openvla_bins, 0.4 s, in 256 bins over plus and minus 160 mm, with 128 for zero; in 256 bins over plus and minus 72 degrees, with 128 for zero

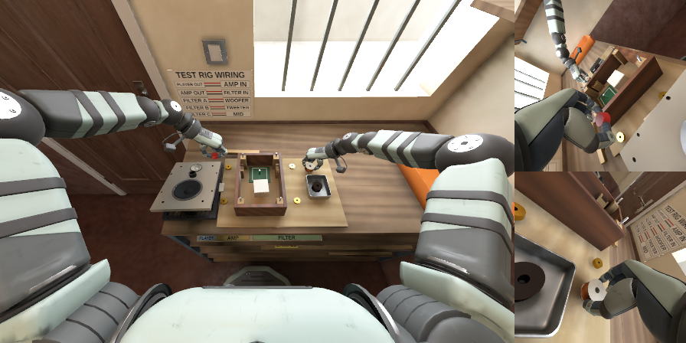R 228 -22 742, 0 56 83, -90 -35 24, 19, tips 13 17 104, 13 61 105, 5 37 59, -8 34 52. L -147 -52 611, -1 57 82, -100 1 -1, 9, tips 14 -23 91, 15 -53 92, 6 -37 55, -8 -35 49. Base. Head 0 55. Camera 636, 0 -57 -82

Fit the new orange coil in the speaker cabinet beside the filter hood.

123 93 76 128 122 120 15 128 128 128 128 128 128 128 128 125 128 128 126 128 128 128 128 128 128 0 128 128 128 128 128 128 128 128 128 128 128 128 128 128 128 128 128
